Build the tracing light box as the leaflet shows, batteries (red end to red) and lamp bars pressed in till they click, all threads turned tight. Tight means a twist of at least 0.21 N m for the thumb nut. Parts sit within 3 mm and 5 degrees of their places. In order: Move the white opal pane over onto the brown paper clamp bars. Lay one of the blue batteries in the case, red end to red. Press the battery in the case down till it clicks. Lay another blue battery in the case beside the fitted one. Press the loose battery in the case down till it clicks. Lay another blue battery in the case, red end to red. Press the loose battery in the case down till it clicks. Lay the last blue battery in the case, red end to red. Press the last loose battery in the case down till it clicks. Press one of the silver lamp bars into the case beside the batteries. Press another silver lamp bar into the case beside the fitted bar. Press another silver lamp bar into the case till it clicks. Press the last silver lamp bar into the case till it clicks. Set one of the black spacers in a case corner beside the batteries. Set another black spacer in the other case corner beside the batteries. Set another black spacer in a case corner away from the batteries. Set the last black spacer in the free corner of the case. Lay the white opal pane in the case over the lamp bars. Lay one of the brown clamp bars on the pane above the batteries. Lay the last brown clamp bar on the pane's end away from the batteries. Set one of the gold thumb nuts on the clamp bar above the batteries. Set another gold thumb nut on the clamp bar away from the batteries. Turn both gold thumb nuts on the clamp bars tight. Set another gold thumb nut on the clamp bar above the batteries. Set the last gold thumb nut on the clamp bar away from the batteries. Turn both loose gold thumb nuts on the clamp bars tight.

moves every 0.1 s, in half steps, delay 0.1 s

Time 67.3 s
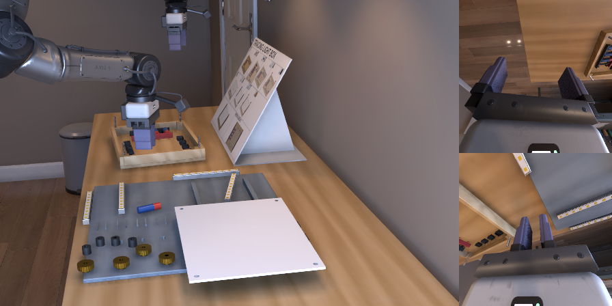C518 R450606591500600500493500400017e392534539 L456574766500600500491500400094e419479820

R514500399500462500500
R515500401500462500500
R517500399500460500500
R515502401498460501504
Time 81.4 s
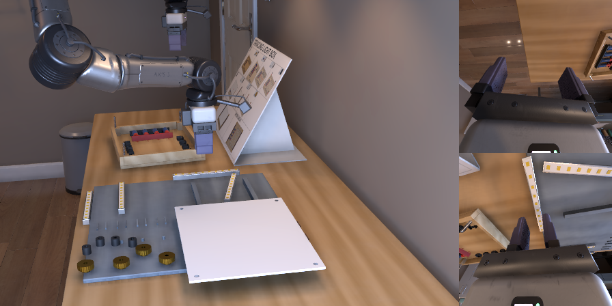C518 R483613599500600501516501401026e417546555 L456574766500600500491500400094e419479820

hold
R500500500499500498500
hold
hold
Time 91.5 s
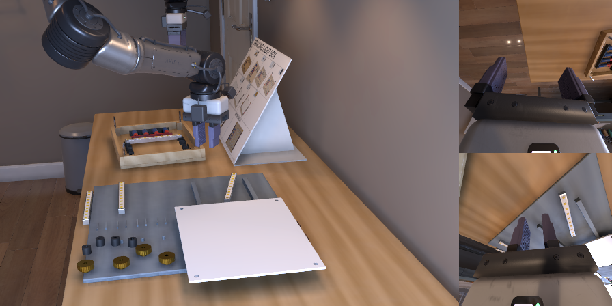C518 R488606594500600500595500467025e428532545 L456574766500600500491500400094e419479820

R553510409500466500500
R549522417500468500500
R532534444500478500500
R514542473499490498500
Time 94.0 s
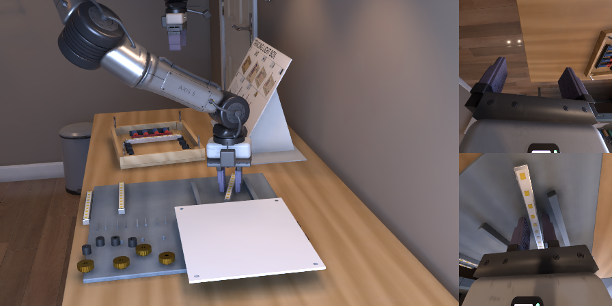C518 R498626576500600500600500490018e433536551 L456574766500600500491500400094e419479820

hold
hold
hold
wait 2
R500478500
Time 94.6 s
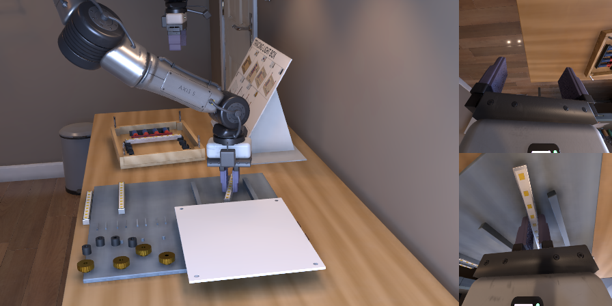C518 R498626576500600500600500490013e433536551 L456574766500600500491500400094e419479820

R498452501e498474471
R497424502500502500500
R492410512500506500500
R474428541500518500500
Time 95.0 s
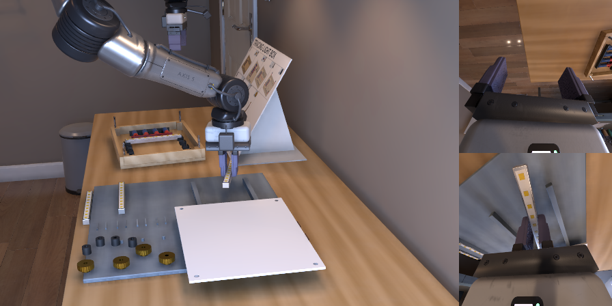C518 R497614577500600500599500489013e432531546 L456574766500600500491500400094e419480820

R457460571501530502500
R446488589501536502500
R443498592500538500500
R444500591500538500500
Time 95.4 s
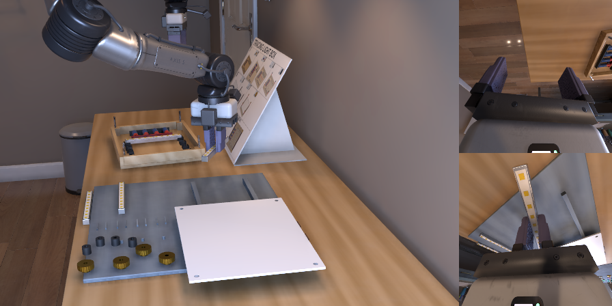C518 R487606594501600500594499465013e428532544 L456574766500600500491500400094e419480820

R443500592501538502500
R443502592501538502500
R443502589500538500500
R443500589500538500500
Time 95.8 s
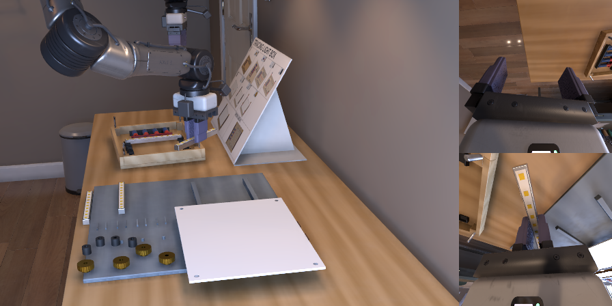C518 R475606613500600500580500440013e424541552 L456574766500600500491500400094e419480820

R443500589500538500500
R444500591500538500500
R444500591500538500500
R444500591501536502500
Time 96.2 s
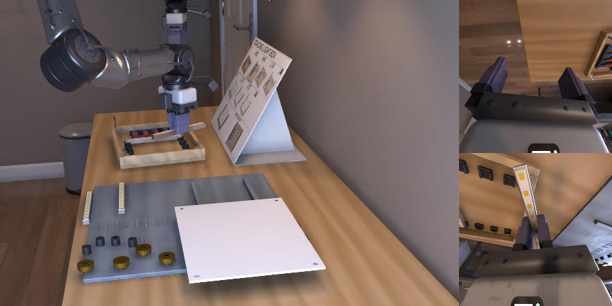C518 R463606632500600500561500420013e420551563 L456574766500600500491500400094e419480820

R445500588501536502500
R443500589500538500500e473540572
R445506588500538500500
R453526576500532500500
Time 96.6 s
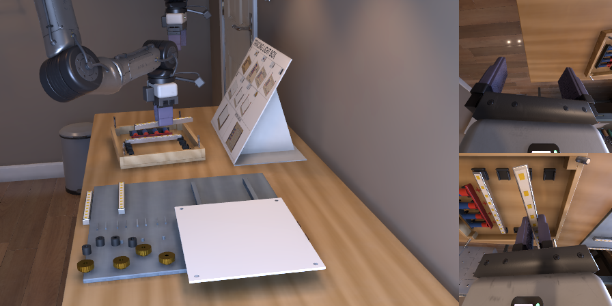C518 R451607651500600500537500407013e414560579 L456574766500600500491500400094e419479820

R462544558500524500500
R478552533500514500500
R490548513
R500530500
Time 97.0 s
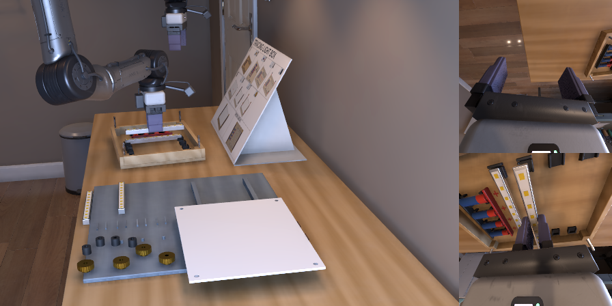C518 R446616660500600500525500403013e409564587 L456574766500600500491500400094e419480820

hold
R500500500
hold
hold
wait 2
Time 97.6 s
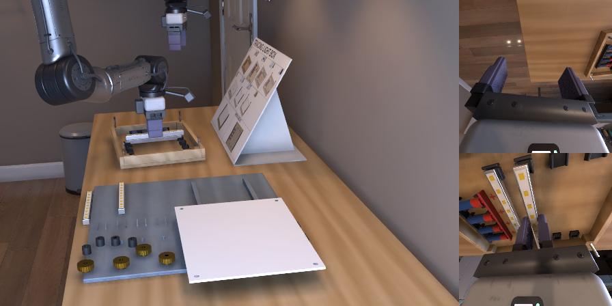C518 R446618660500600500526500403013e409564587 L456574766500600500491500400094e419479820

R500514500
R500526500
R500526500
R500518500
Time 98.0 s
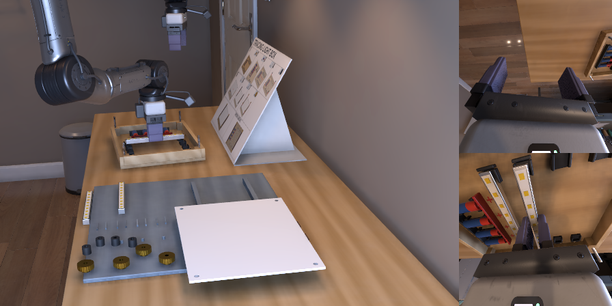C518 R446622660500600500526500403013e409564588 L456574766500600500491500400094e419479820

R500510500
hold
hold
R500508500
R500514500
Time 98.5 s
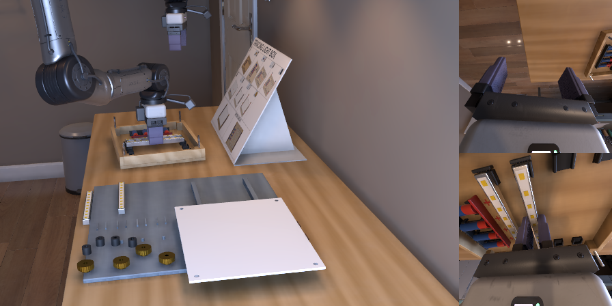C518 R446623660499600500526500403013e409564589 L456574766500600500491500400094e419479820

R500518500
R499518498
R499516498
R499514498
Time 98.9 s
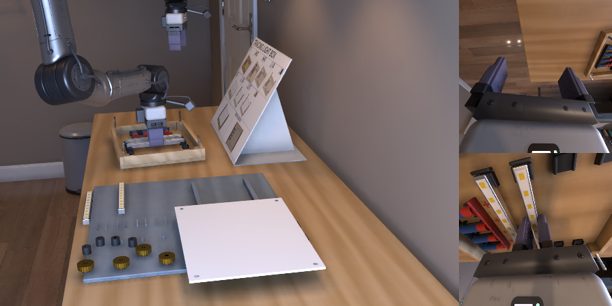C518 R446624660500600500526500403013e408564589 L456574766500600500491500400094e419479820

R499506498
R499498498
R499496498
hold
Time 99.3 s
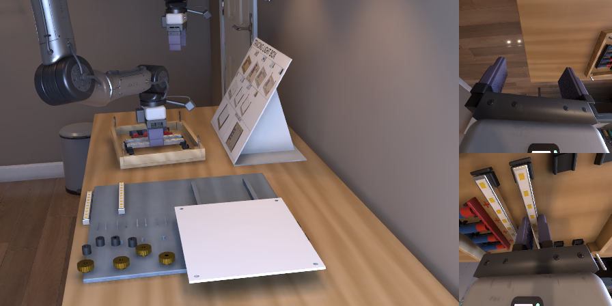C518 R446624660500600500526500403013e408564588 L456574766500600500491500400094e419480820

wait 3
R500494500500500500512
hold
R500496500
hold
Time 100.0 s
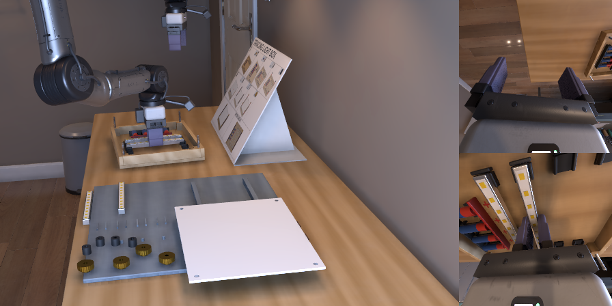C518 R446624659500600500525500403013e408564588 L456574766500600500491500400094e419479820

hold
hold
hold
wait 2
R500478500
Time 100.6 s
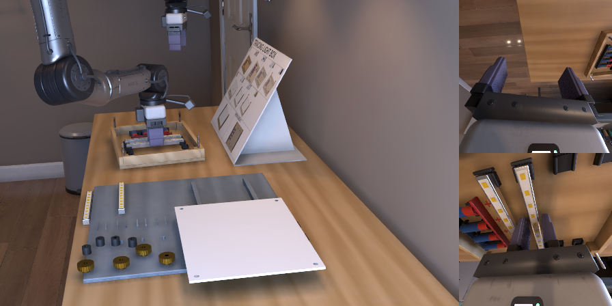C518 R446624660500600500525500403025e408564588 L456574766500600500491500400094e419479820

R499452498e508496488
R498428488500496500500e514492476
R499418473500488500500
R497440448498476501500
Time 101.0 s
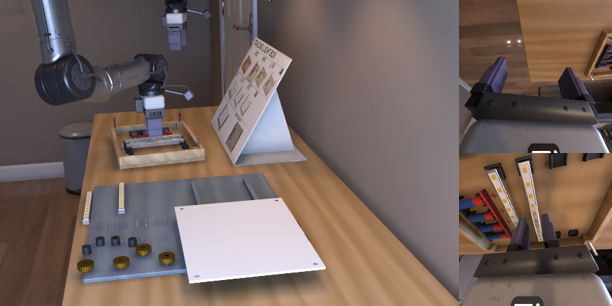C518 R446612658500600500528500404025e410563583 L456574766500600500491500400094e419480820

R495472427498468501500
R494494415500462500500
R493500414500462500500
R494500415500462500500
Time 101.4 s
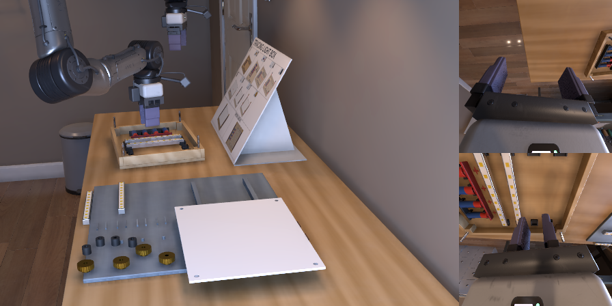C518 R445606643500600500550500413025e410555566 L456574766500600500491500400094e419480820

R495500417500462500500
R495500417500462500500
R495500417498462501500
R492500417498462501500
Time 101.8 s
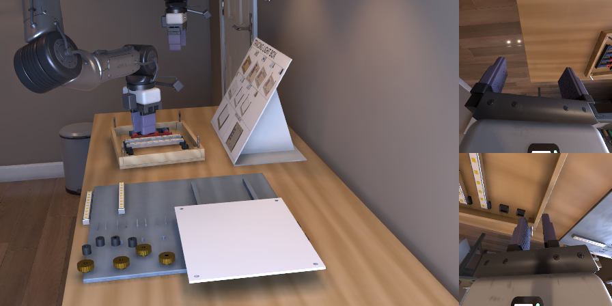C518 R444606627501600500569500428025e410547554 L456574766500600500491500400094e419480820

R492500417500462500500
R494500415500462500500
R495500417500462500500
R495500417500462500500
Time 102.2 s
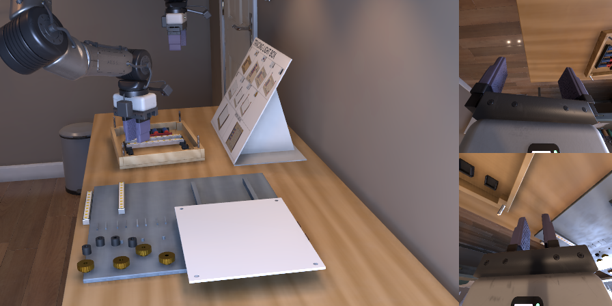C518 R442606607500600500588500453025e407531537 L456574766500600500491500400094e419480820

R492500417500462500500
R492500417500464500500
R493500418500462500500
R497500416500462500500
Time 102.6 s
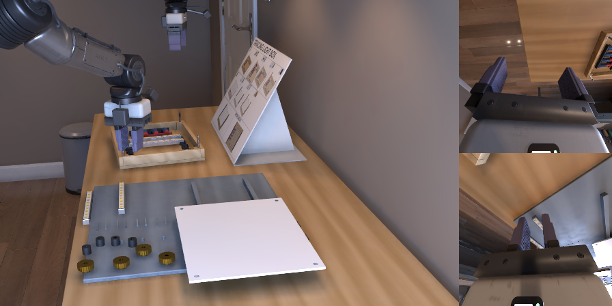C518 R440606590500600500598500479025e403517528 L456574766500600500491500400094e419480820

R494502415500462500500
R492510417498462501500
R494522423498464501500
R496536447500476500500
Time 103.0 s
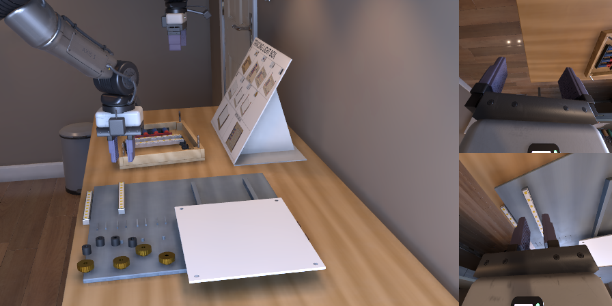C518 R439607574500600500600500504025e401509524 L456574766500600500491500400094e419480820

R497540474500488500500
R498528491
R502510499500498500500
hold
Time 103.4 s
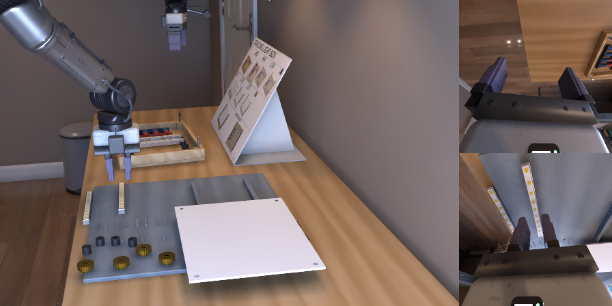C518 R438614567500600500599500516025e401509524 L456574766500600500491500400094e419480820

R500500500
hold
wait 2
R500514500
R500526500
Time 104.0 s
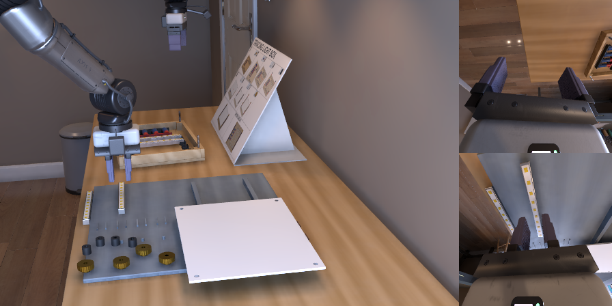C518 R438614566500600500599500516025e401509524 L456574766500600500491500400094e419480820

R500536500e510520510
R499540498e513524513
R500538497
R500532500
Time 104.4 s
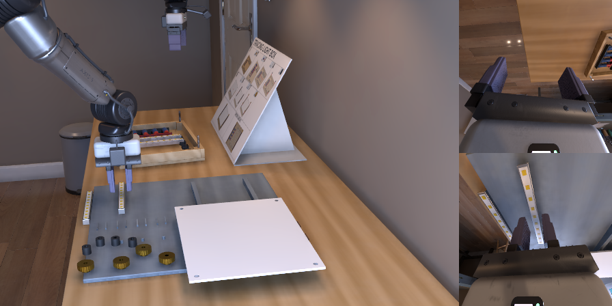C518 R438621566500600500599500516025e403513526 L456574766500600500491500400094e419479820

R500518500
hold
hold
R502500499500500500475
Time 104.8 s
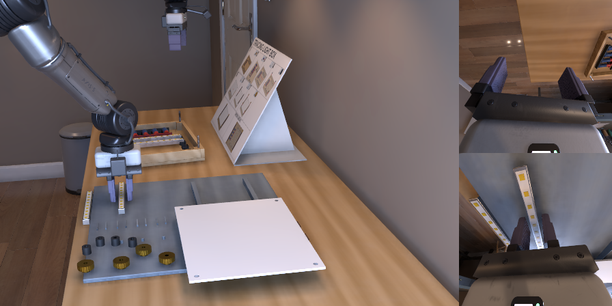C518 R438626566500600500599500516025e403516528 L456574766500600500491500400094e419479820

hold
R500500500
hold
hold
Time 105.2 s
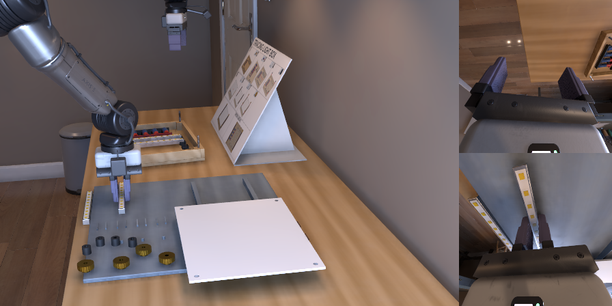C518 R438626566500600500599500516013e403516527 L456574766500600500491500400094e419479820

hold
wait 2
R500478500
R500454500
R501426502500502500500
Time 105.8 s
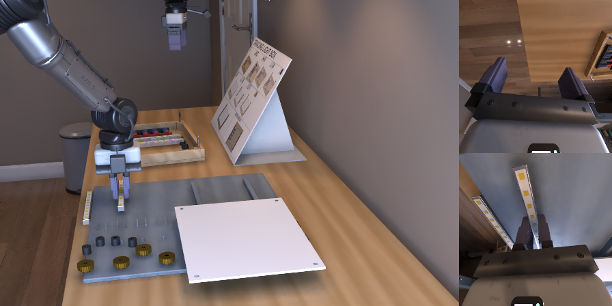C518 R438621566500600500599500516013e403513526 L456574766500600500491500400094e419479820

R502414512500506500500
R505430535500518500500
R506458559500530500500
R507482573500536500500
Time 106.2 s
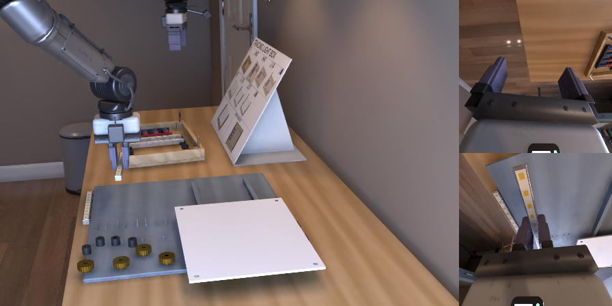C518 R439607573500600500600500504013e401508523 L456574766500600500491500400094e419479820

R509496575500536500500
R509500572500536500500
R509500572500536500500
R509500572500536500500
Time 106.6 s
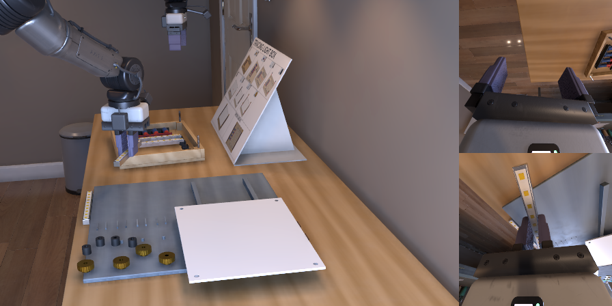C518 R441606588500600500597500477013e404518528 L456574766500600500491500400094e419479820

R507502573500536500500
R507500573500538500500
R509500572500536500500e518552539
R511500571502536499500
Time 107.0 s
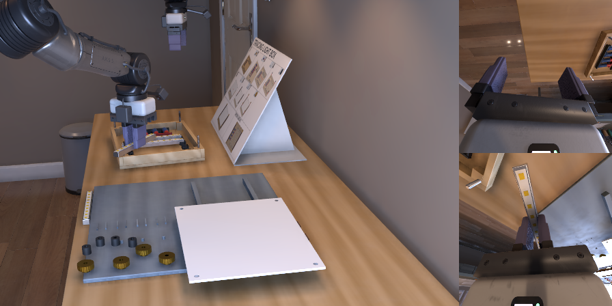C518 R443606603500600500588500452013e408530536 L456574766500600500491500400094e419479820

R509500572500536500500
R506500572500536500500
R506500572500536500500
R509500572500536500500
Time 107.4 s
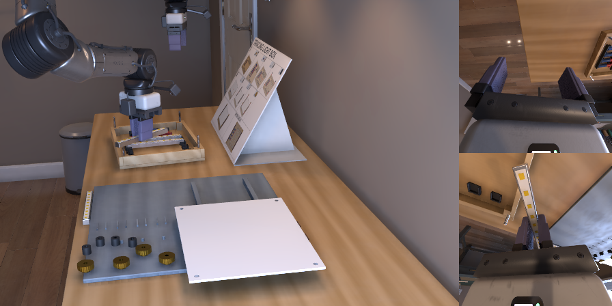C518 R445606617500600500574500433013e410539544 L456574766500600500491500400094e419479820

R509500572500536500500
R509500572500536500500
R508500571500538500500
R508502571500536500500
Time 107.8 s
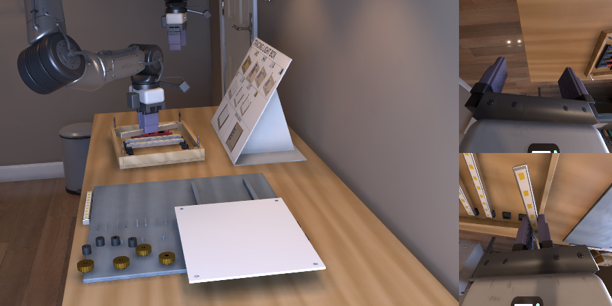C518 R447606634499600500550500414013e411552561 L456574766500600500491500400094e419479820

R508506571500536500500
R507526566500532500500e502534567
R507544556500528500500
R503552533502516499500
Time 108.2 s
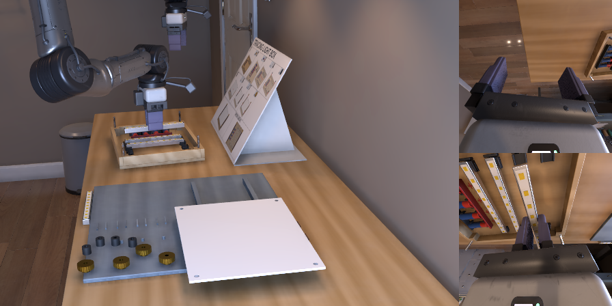C518 R448610646499600500531500405013e411558572 L456574766500600500491500400094e419479820

R500546513502506499500
R500530500
hold
R500500500500500500500
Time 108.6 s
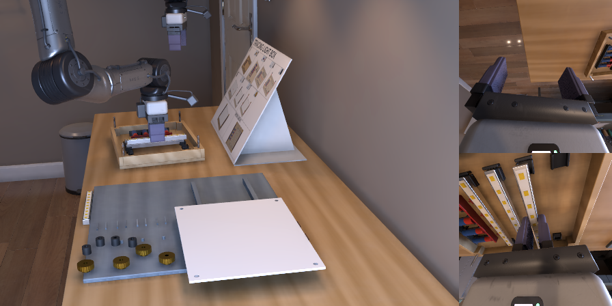C518 R449618649500600500526500403013e410561578 L456574766500600500491500400094e419479820

hold
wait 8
R500512500
R502524499
R500526500
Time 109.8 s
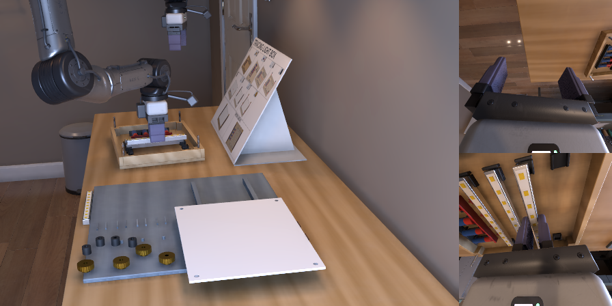C518 R449619649500600500525500403013e410561578 L456574766500600500491500400094e419479820

R500520500
hold
R500504500
hold
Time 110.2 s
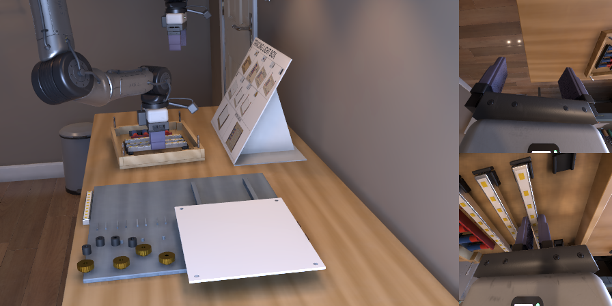C518 R449623649500600500525500403013e410561579 L456574766500600500491500400094e419479820

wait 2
R500504500
R500510500
R500514500
R500518500
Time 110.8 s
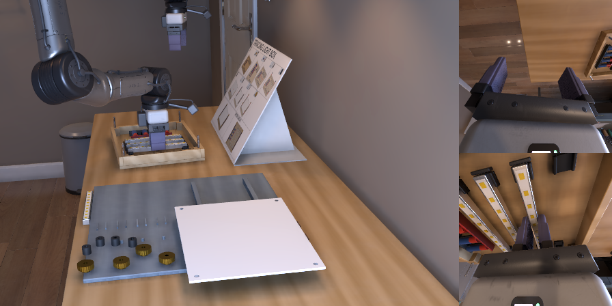C518 R449624649500600500525500403013e410561579 L456574766500600500491500400094e419479820

hold
hold
R500506500
R500498500
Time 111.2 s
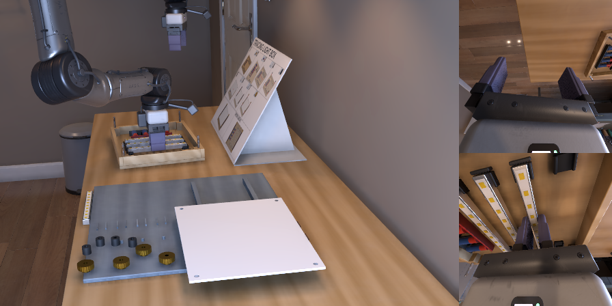C518 R449624649500600500525500403013e409561580 L456574766500600500491500400094e419479820

R500496500
hold
hold
hold
hold
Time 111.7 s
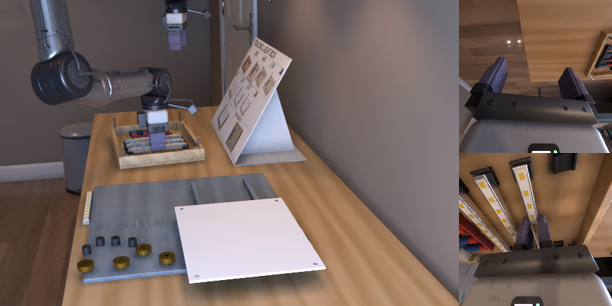C518 R449624649500600500525500403013e409561579 L456574766500600500491500400094e419479820

R500496500500502500512
hold
R500496500500500500500
hold
hold
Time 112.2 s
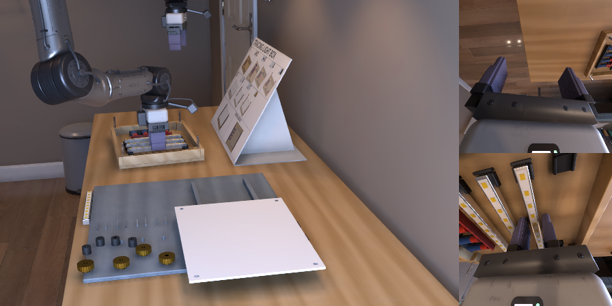C518 R449624649500600500525500403025e409561579 L456574766500600500491500400094e419479820

hold
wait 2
R500478500
R500452497
R498426488500494500500e510488471
